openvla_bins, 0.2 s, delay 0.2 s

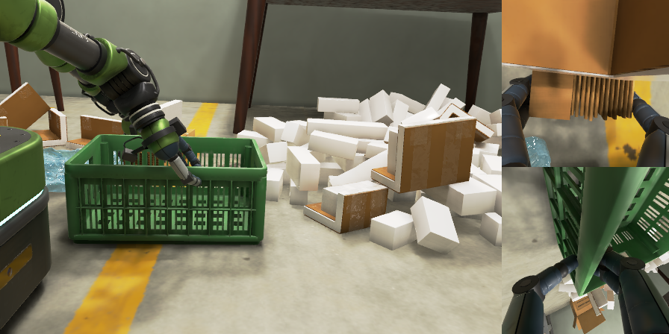R -113 16 934, 44 62 65, -25 -61 75, 5, tips 0 -16 144, 12 6 146, -12 6 146. L -316 -31 1381, 1 78 63, 99 9 -13, 102, tips 0 57 145, 12 -62 147, -12 -62 147. Camera 419, 5 -96 -26

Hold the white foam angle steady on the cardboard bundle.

128 128 127 128 128 128 21 128 125 128 128 132 128 128 132 128 128 128 128 128 128 128 218 128 132 128 128 126 127 128 126 127
